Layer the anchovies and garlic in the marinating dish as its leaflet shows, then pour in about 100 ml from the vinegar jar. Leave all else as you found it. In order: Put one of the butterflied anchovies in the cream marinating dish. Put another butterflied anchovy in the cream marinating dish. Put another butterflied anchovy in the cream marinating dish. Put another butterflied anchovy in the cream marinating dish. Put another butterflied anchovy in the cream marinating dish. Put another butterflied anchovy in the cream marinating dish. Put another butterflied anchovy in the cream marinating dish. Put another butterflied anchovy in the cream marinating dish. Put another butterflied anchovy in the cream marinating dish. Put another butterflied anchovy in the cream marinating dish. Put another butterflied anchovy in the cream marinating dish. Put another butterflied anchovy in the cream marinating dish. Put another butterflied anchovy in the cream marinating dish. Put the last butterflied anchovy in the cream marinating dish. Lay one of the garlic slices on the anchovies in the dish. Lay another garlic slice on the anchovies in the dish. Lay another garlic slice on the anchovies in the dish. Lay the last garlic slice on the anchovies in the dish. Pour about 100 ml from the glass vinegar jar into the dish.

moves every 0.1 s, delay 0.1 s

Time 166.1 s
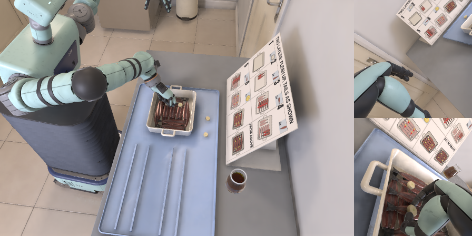C554 R483702417502600499580498440007t515525590i515552592m505537558e433623372 L472649506500600500402500520080t513510603i518411604m503410605e408630568

hold
Rt500501500i500499500
Rt500499500i500499500
Ri500501500
Rt500498500i500502500
Rt500498500i500503500
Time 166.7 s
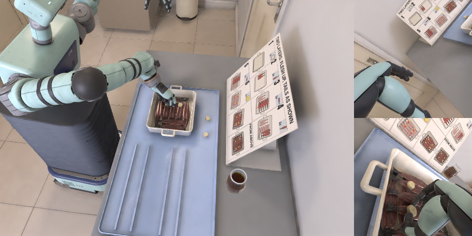C554 R483702417502600499580498440008t515524590i515552592m505537558e433623372 L472649506500600500402500520080t513510603i518411604m503410605e408630568

Rt500497500i500503500
Ri499504500m500500502
Rm500500503
Rm500499504
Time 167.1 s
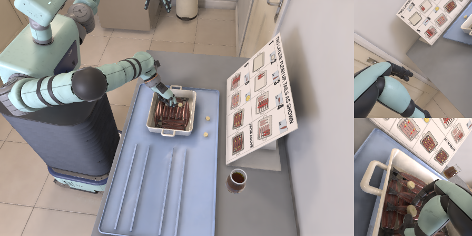C554 R483702417502600499580498440013t514521590i515556592m505537558e433623372 L472649506500600500402500520080t513510603i518411604m503410605e408630568

hold
R498495499
R498488499
R502480497
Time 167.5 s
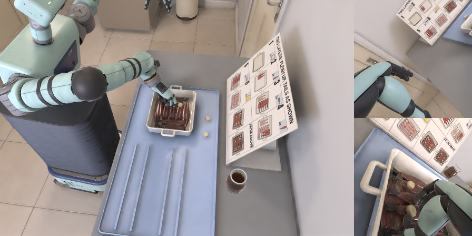C554 R483701417502600499580498440014t514521590i514558592m505536562e433623372 L472649506500600500402500520080t513510603i518411604m503410605e408630568

R507472492
R516474482
R527487471
R534497465
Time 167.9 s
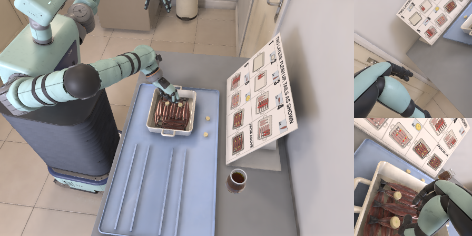C554 R487691413502600499580498440014t514521590i514558592m505536562e430619369 L471649507500600500402500520080t513510603i518411604m503410605e408630568

R536501463
R536501463
R536500463
R534501464
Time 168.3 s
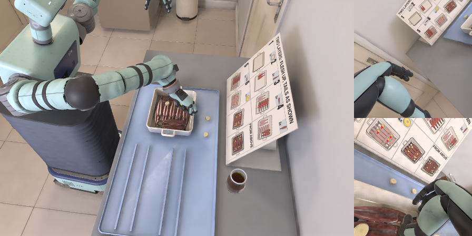C554 R503691398501600499580498440014t514521590i514558592m505536562e431624363 L472649506500600500402500520080t513510603i518411604m503410605e408630568

R531502467
R525502473
R516502482
R508501490
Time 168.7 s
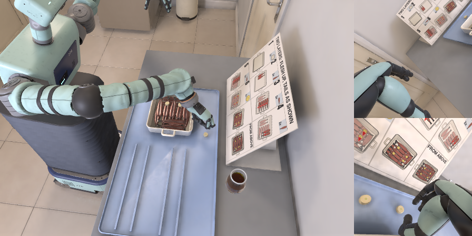C554 R517692384501600499580499440014t514521590i514558592m505536562e433631363 L472649506500600500402500520080t513510603i518411604m503410605e408630569

hold
R499499499
hold
hold
